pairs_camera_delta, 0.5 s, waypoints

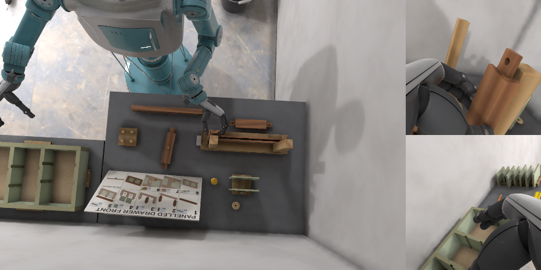R -634 -54 1091, 25 86 45, -97 23 10, 96, tips 15 -12 123, 21 106 124, 4 106 125. L 43 -10 1287, -3 93 36, -100 -4 3, 33, tips 15 -23 124, 24 -70 125, 6 -72 126. Base. Camera 2244, 0 -12 -99

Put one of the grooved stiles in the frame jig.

R: position x=+0 y=+0 z=+1 | L: position x=+0 y=+1 z=+12 rotation rx=+0.2 ry=-0.1 rz=+0.0 grip=-14 thumb thumb_x=+2 thumb_y=-25 thumb_z=-7 index index_x=-1 index_y=+9 index_z=-2 middle middle_x=-1 middle_y=+19 middle_z=-7 | base forward=+0 left=+1 turn_left=+0.0
